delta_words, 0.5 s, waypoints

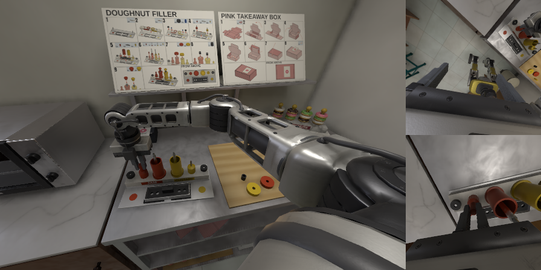R -231 387 340, -1 100 1, 99 0 12, 14. L -335 21 21, 0 100 0, 79 0 61, 110. Base. Head -38 36. Camera 490, 0 59 81, 100 0 0

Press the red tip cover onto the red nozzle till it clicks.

R down 2 tipaway 0 close 14 L left 3 down 1 away 2 tipaway 0 B500500500 E500500
